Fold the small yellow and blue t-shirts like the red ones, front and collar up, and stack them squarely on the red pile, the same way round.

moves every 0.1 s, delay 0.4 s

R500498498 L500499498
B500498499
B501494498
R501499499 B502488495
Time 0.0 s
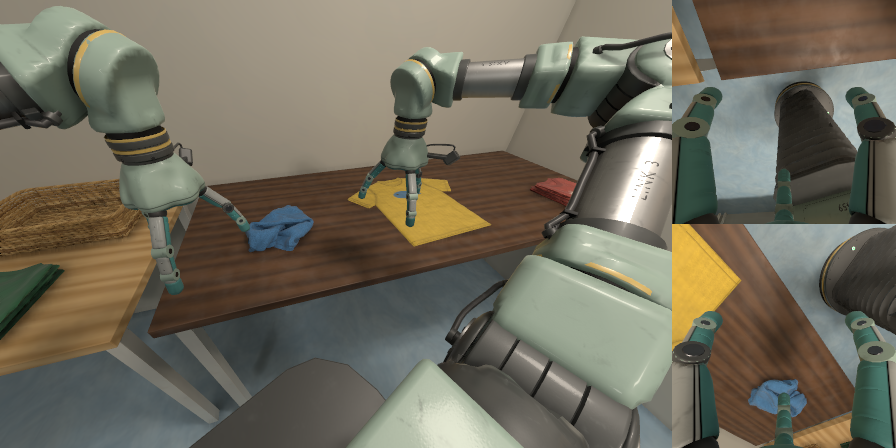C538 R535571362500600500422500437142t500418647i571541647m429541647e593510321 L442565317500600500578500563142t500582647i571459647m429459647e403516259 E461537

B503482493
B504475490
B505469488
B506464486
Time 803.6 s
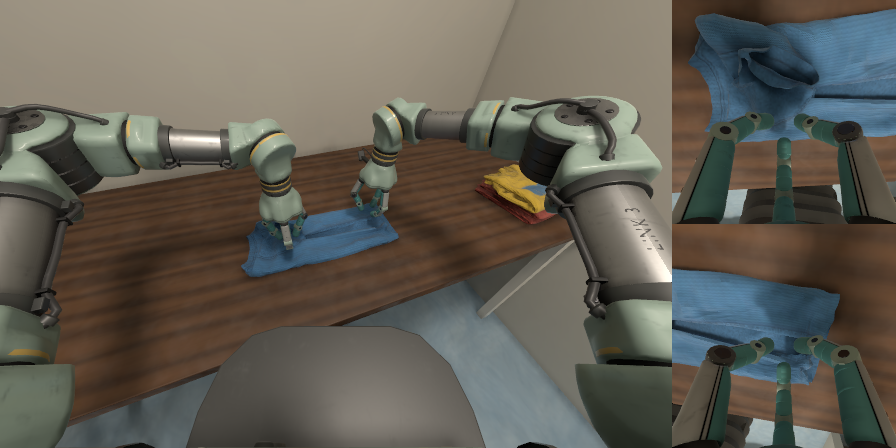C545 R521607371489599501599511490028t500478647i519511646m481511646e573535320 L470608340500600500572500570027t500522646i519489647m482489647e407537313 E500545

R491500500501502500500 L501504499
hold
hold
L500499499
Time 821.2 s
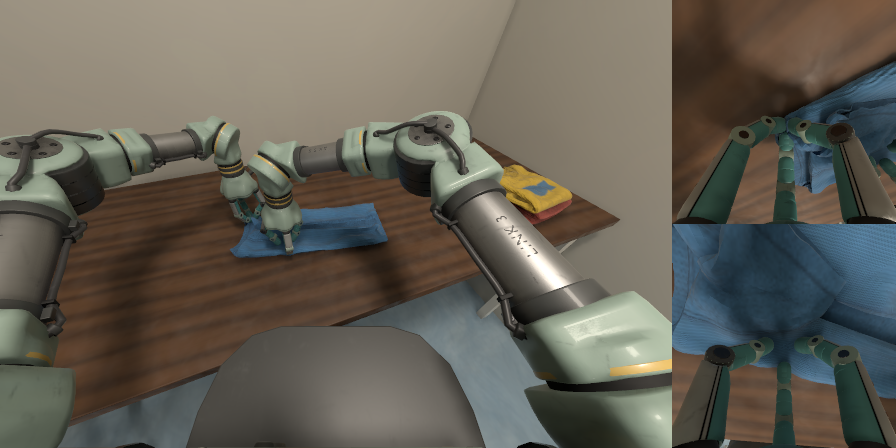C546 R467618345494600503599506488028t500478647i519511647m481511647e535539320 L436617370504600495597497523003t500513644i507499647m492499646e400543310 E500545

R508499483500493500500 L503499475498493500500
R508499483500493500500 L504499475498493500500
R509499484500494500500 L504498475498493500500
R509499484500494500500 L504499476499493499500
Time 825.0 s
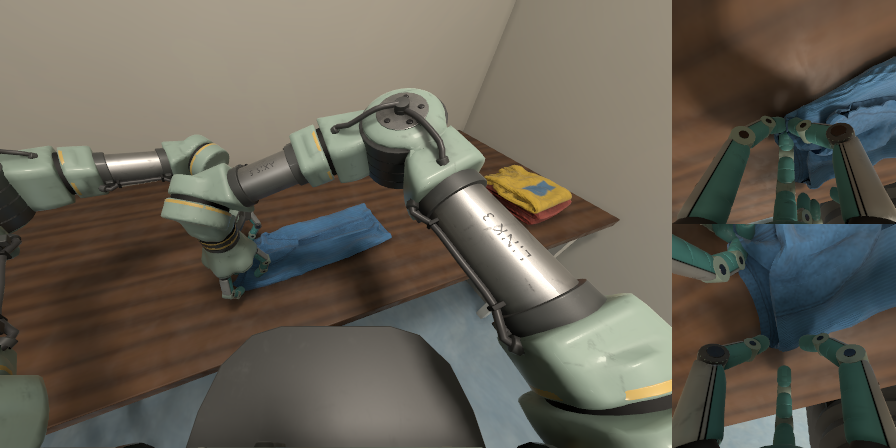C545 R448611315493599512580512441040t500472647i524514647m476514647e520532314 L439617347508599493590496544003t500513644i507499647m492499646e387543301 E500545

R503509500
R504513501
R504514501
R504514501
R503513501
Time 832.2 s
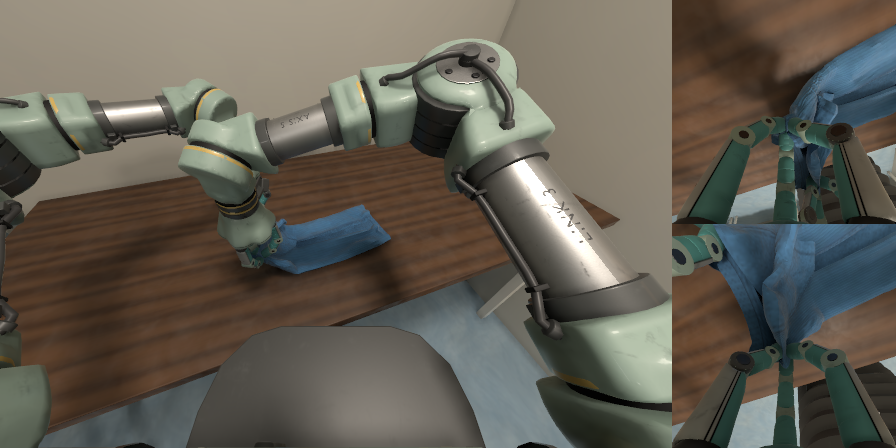C545 R460595320493599512580512441002t500494647i508505644m492508648e533521315 L448595352508599493590496544003t500513644i507499647m492499646e396531305 E500545

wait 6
B501497500
B504488500
B509475501
B514462501
B518452501
B520446500
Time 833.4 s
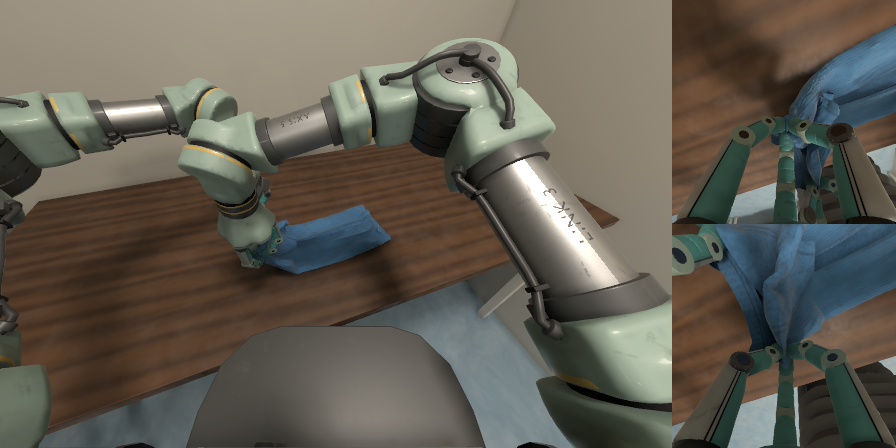C545 R460595320493599512580512441002t500494647i508505644m492508648e533521315 L449595352508599493590496544003t500513644i507499647m492499646e396531305 E500545

B521443500
B521443501
R498498497501500500500 B520446501
B518453501
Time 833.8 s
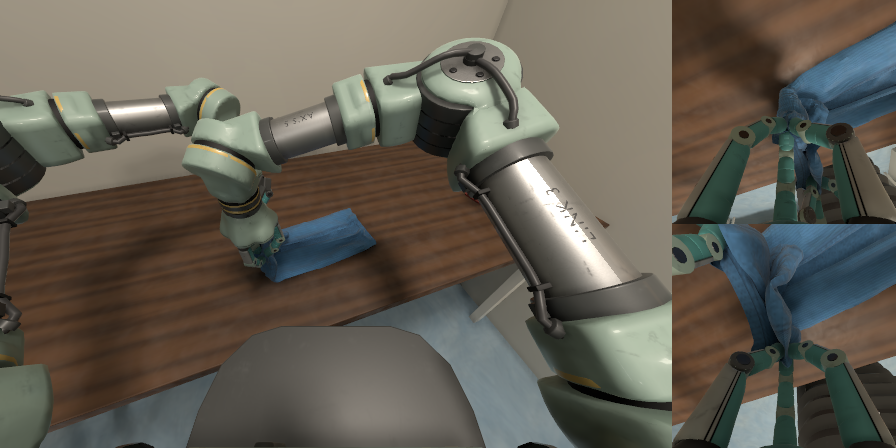C545 R461595321493599512580512441002t500494647i508506644m492508648e535521315 L450595353508599493590496544003t500513644i507499647m492499646e398531306 E500545

B514463500
B510474500
R497499498 B505487500
hold
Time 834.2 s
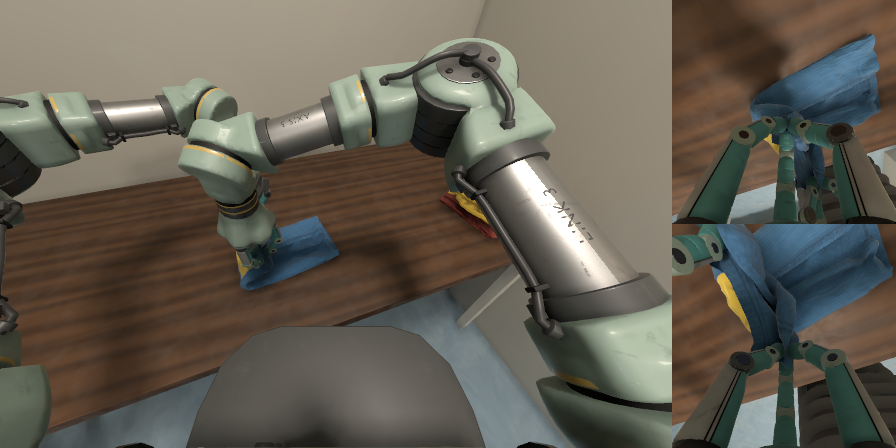C546 R460595320493599512580513441002t500494647i508505644m492508648e534521315 L448595352508599493590496544003t500513644i507499647m492499646e397531305 E500545

hold
hold
hold
hold
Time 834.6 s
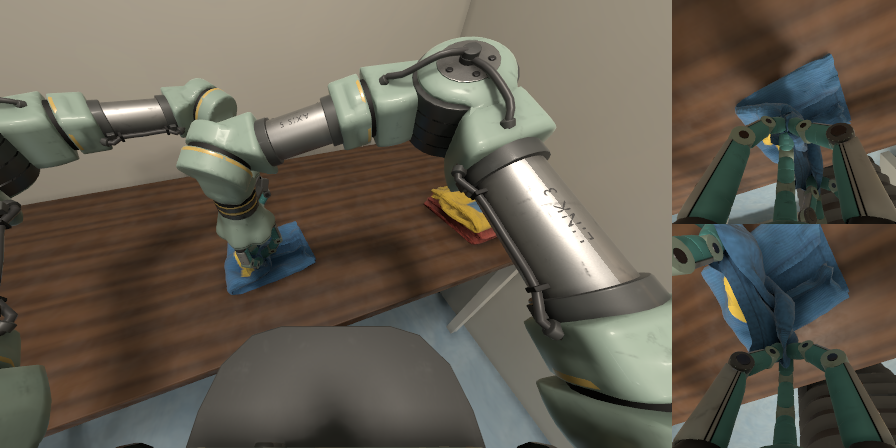C546 R459595320493599512579513441002t500494647i508505644m492508648e531521314 L448595352508599493590496544003t500513644i507499647m492499646e394531304 E500545

hold
hold
hold
hold
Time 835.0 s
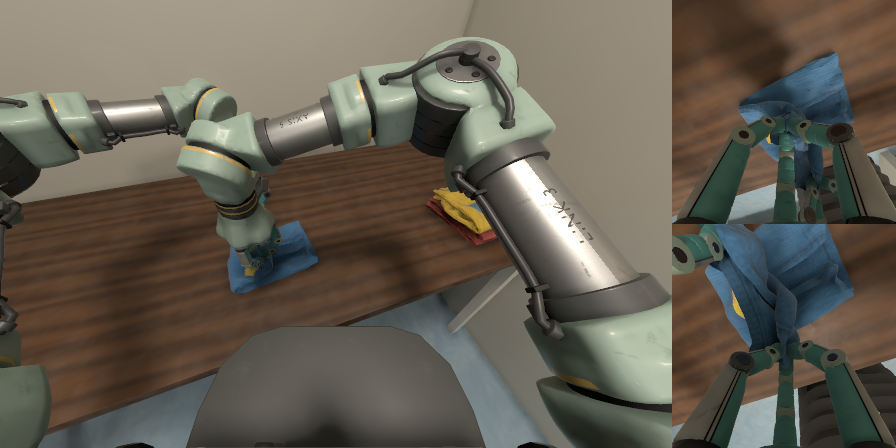C545 R460595320493599512580513441002t500494647i508505644m492508648e533521315 L449595352508599493590496544003t500513644i507499647m492499646e396531305 E500545

hold
hold
hold
hold
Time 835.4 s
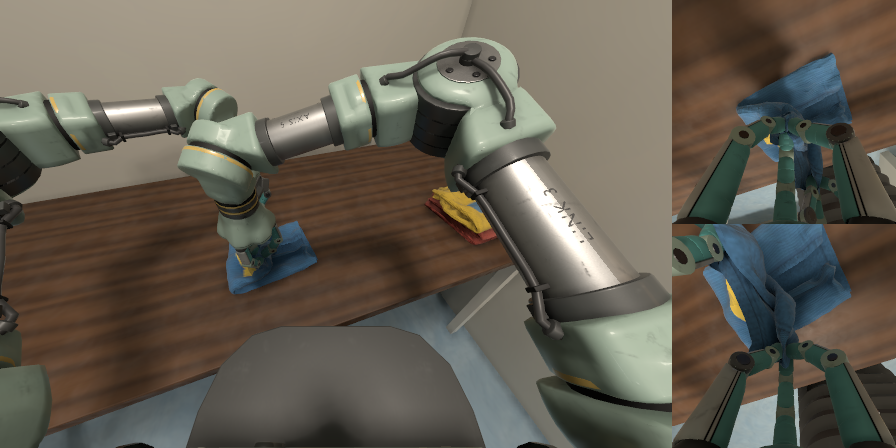C545 R460595320493599512580513441002t500494647i508505644m492508648e533521315 L448595352508599493590496544003t500513644i507499647m492499646e396531305 E500545

hold
R501499499
R503501500501500499500 L503500500501500499500
R506503502501500498500 L505503503501500498500
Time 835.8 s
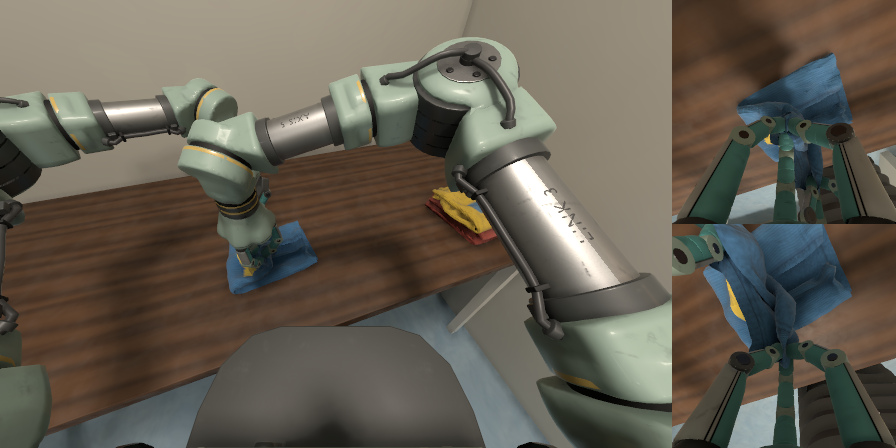C545 R460595320493599512580513441002t500494647i508505644m492508648e533521315 L448595352508599493590496544003t500513644i507499647m492499646e396531305 E500545

R509506505502500496500 L508506505502500496500
R512508507502500494500 L510509508503500494500
R513511509503500493500 L511511508503500493500
R513513509504500492500 L511513509503500492500
R513515509504500492500 L511515508504500492500
R513516508504500491500 L510516508504500491500
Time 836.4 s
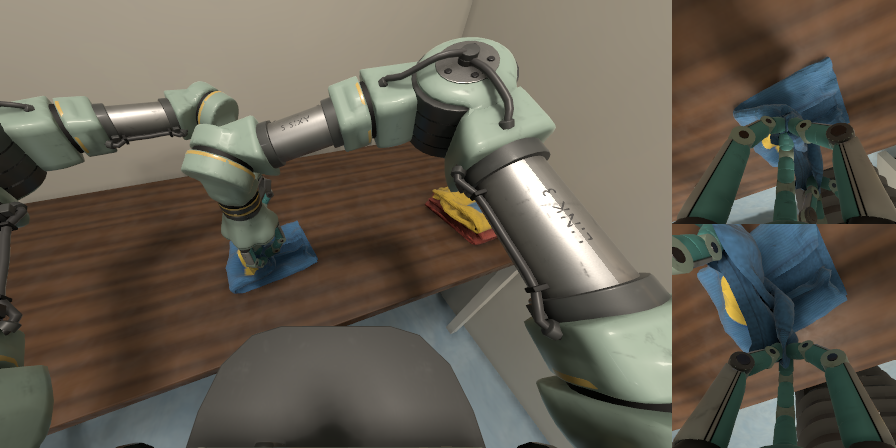C545 R462597321496599514580511441002t500494647i508506644m492508648e533521315 L450597354511599494590492544003t500513644i507499647m492499646e396532305 E500545

R512517507504500491500 L509517507505500490500
R510518507505500490500 L508517506505500490500
R508516506505500491500 L506516505504500491500
R506514505504500492500 L505514504504500492500
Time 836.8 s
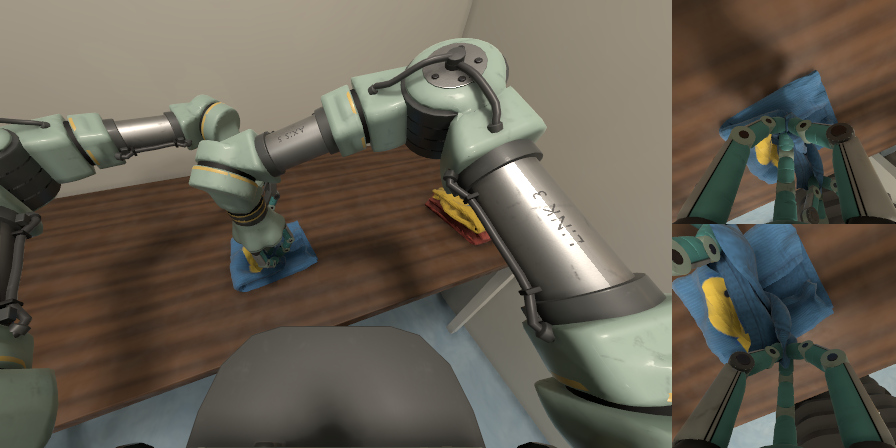C545 R467602325505598518581506441002t500494647i508506644m492508648e530521314 L454602357520598498588483543003t500513644i507499647m492499646e395538306 E500545

R506511503503500494500 L503511502503500494500
R505508502502500496500 L503508501502500496500
R503504501
L502501499
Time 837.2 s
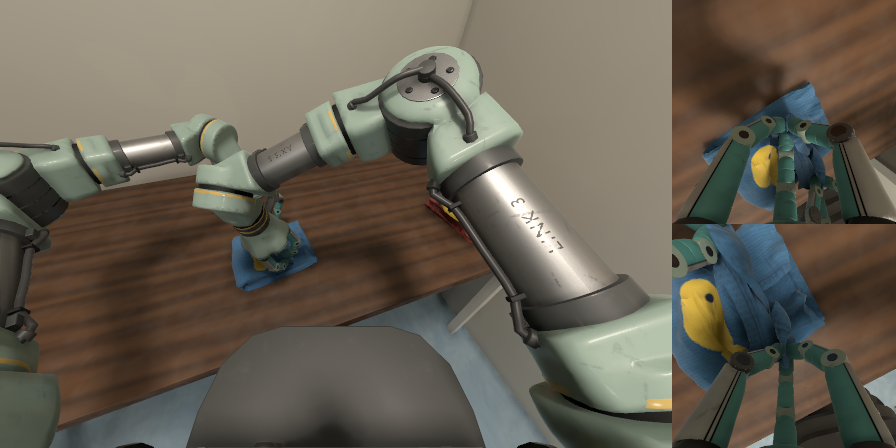C545 R470609328517596523581500441002t500494647i508506644m492508648e524523313 L457609360532595503585469542003t500513644i507499647m492499646e392547305 E500545

hold
hold
hold
hold
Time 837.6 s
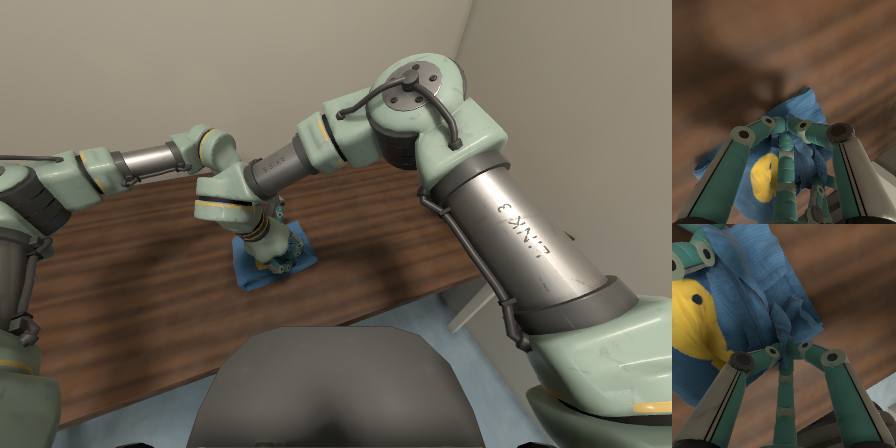C545 R471611329521595525581498441002t500494647i508506644m492508648e522524312 L457611360536593505584466541003t500513644i507499647m492499646e391549305 E500545

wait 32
R500496498 L499496498
R498493497 L498493497
R496489496 L495490496
R495487496 L494488495
R493486495 L491487494
R491487494 L489487493
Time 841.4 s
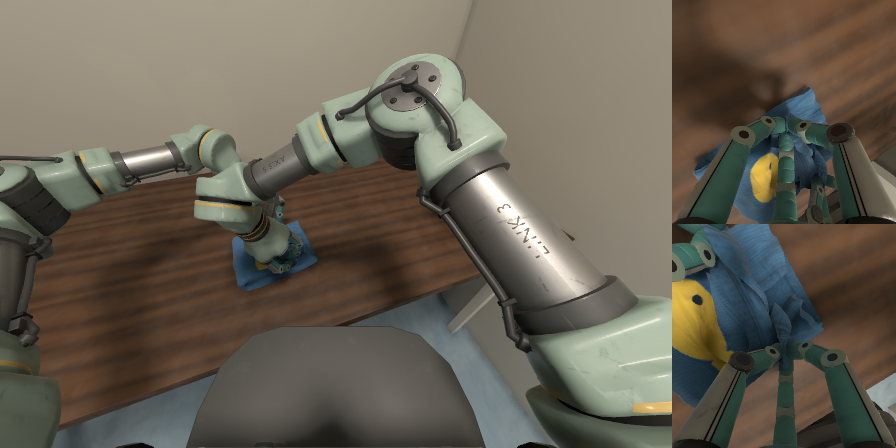C545 R471610329521595525581498441002t500494647i508506644m492508648e522524312 L457611360536593505584466541003t500513644i507499647m492499646e390549304 E500545

R489489493 L486490492
R488492493 L484493491
R488495492 L483496491
R489498493 L484498492
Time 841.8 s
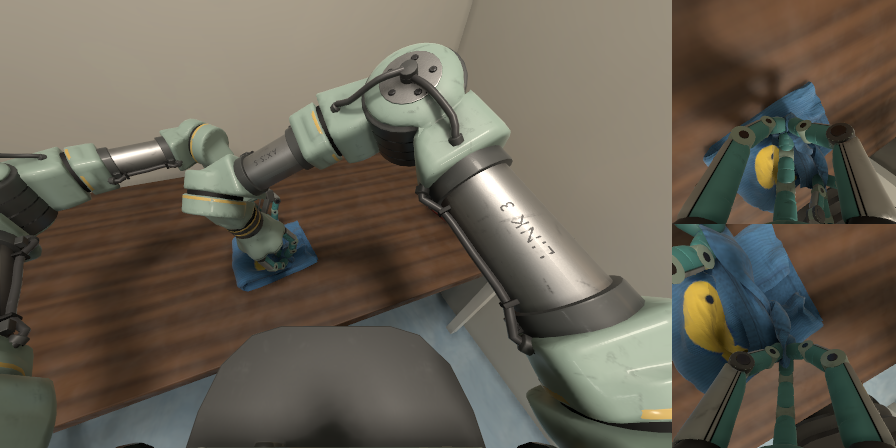C545 R468606328521595525581498441002t500494647i508506644m492508648e520521310 L454607359536593505584466541003t500513644i507499647m492499646e388547302 E500545

R493504495 L490503495
R498510498 L497509498
R503513501 L502512500500500500500
R505513502 L505511502
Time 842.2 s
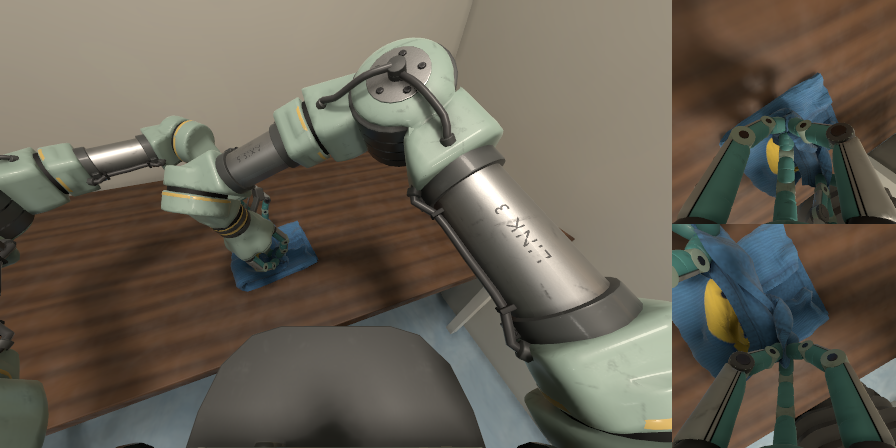C545 R464605325521595525581498441002t500494647i508506644m492508648e517521308 L448605356536593505584466541003t500513644i507499647m492499646e383546298 E500545

R505509502 L505508501
R504506500 L504505501
hold
R502501499
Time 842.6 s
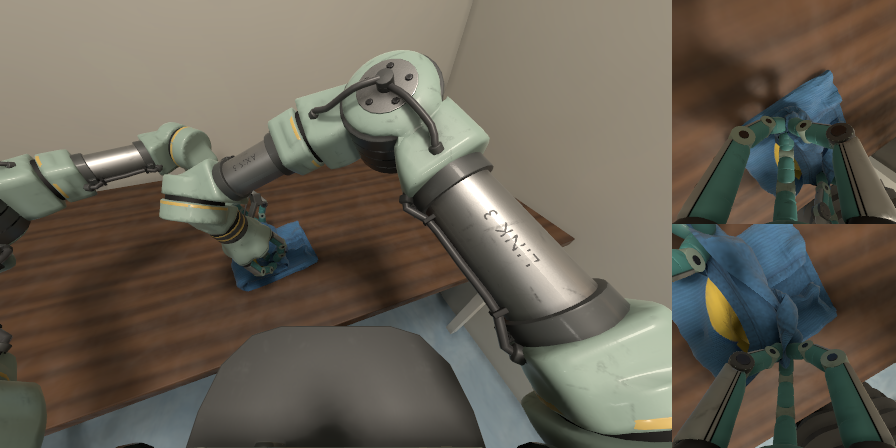C545 R464609325521595525581497441002t500494647i508506644m492508648e516524309 L447609356536593505584466542003t500513644i507499647m492499646e383548298 E500545

L501499499
hold
hold
hold
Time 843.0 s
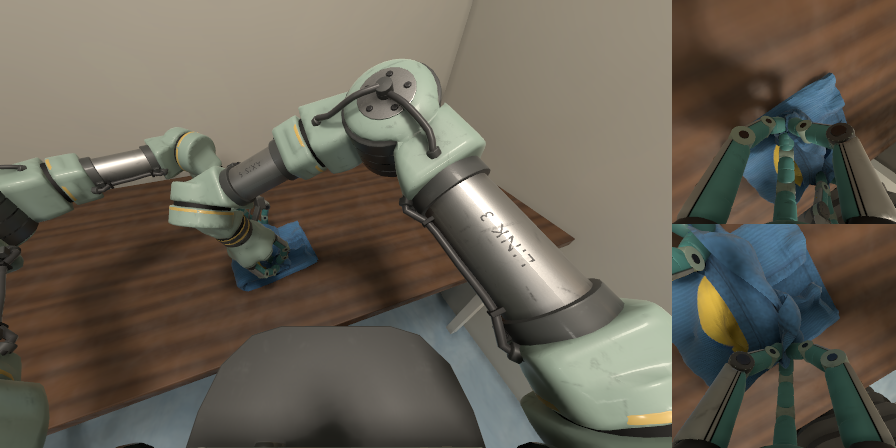C545 R464611326521595525581498441002t500494647i508506644m492508648e516525310 L448611357536593505584466541003t500513644i507499647m492499646e384549299 E500545

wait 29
R501494499499500501500 L501493498500500502500
R500488498498500504500 L500488498499500504500
R497481497497500507500 L499481497497500507500
R495477496496500509500 L497478496496500509500
R491475495496500511500 L494474495495500511500
R488474493495500512500 L490473493495500512500
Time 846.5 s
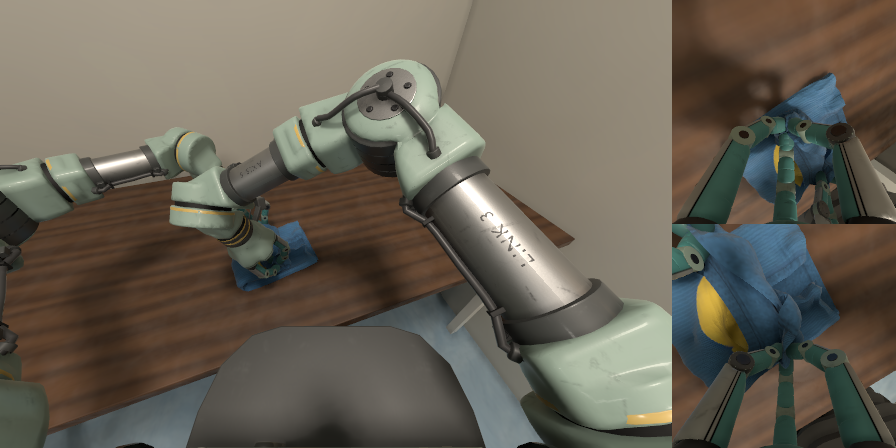C545 R464610326520595524581498441002t500494647i508506644m492508648e517524310 L448610356535594505585466542003t500513644i507499647m492499646e384548299 E500545

R484475491495500512500 L486474492495500512500
R481477490494500512500 L484476490495500512500
R479480489495500512500 L481480490495500512500
R478483488495500511500 L480482489495500512500
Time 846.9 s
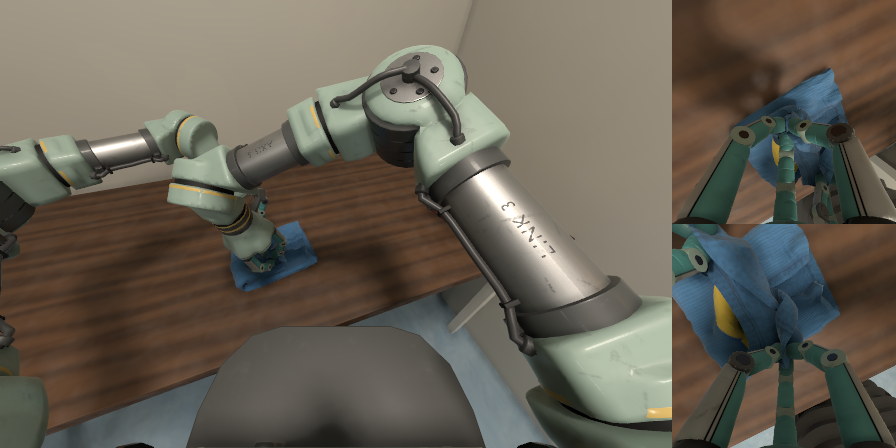C545 R461603325510598520581504441002t500494647i508506644m492508648e523521311 L446603355525597500588478543003t500513644i507499647m492499646e387540301 E500545

R480486489496500510500 L481485490495500510500
R482488490496500508500 L483487491496500508500
R486490492497500506500 L487491493497500506500
R490493494498500504500 L491493494498500504500
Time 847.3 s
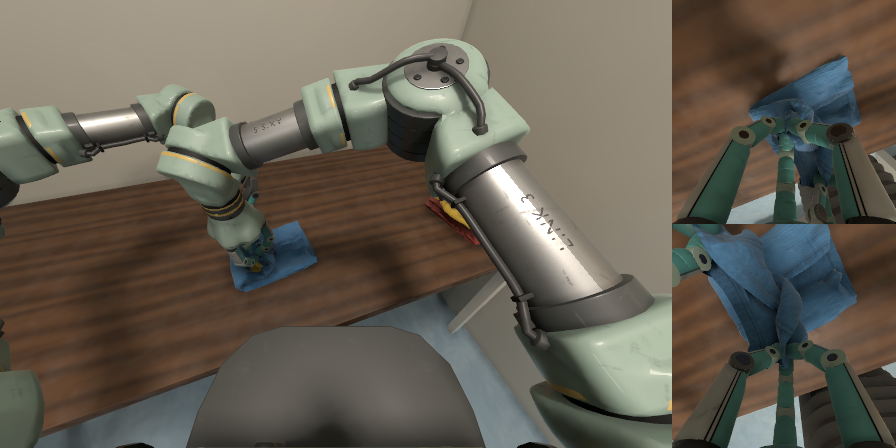C545 R454596321496599514580511441002t500494647i508505644m492508648e525521312 L439596352511599494590493544003t500513644i507499647m492499646e389532300 E500545

R495496496 L495495496
R498498497500500502500
L500499499500500501500
L501499499
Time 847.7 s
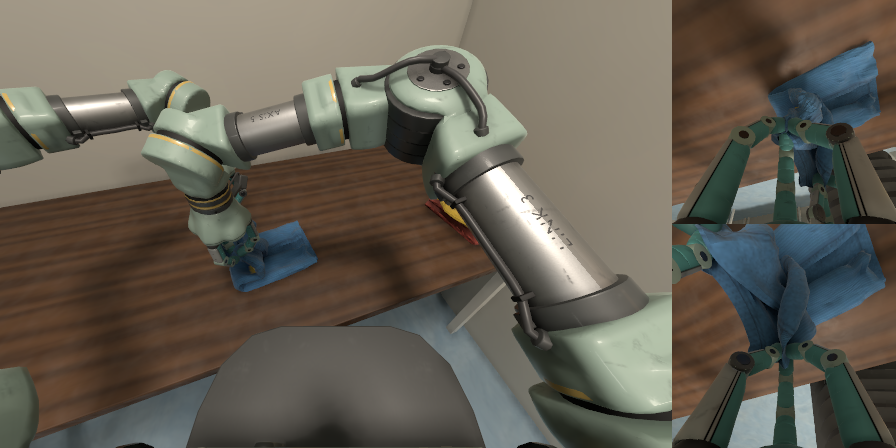C545 R448592318487599509578516440002t500494647i508505644m492508648e525522313 L433592349502599490590503544003t500513644i507499647m492499646e390528299 E500545

hold
hold
hold
hold
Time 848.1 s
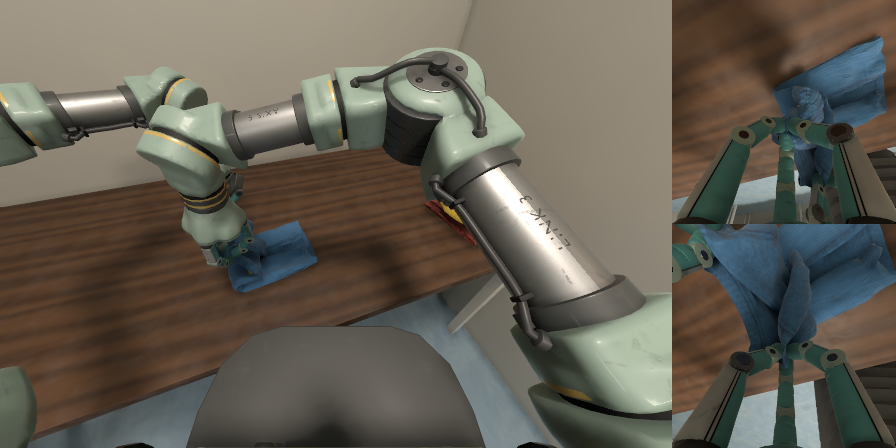C545 R446591318485598509578517440002t500494647i508505644m492508648e525523313 L432591349500599489590504544003t500513644i507499647m492499646e390528299 E500545

R505499501501500498500 L505499501501500499500
R510499503502500497500 L509499503502500497500
R516499506503500495500 L516500505502500495500
R520500507503500493500 L520501507503500493500
R523502509503500491500 L524502509504500491500
R525504510504500490500 L525504510504500490500
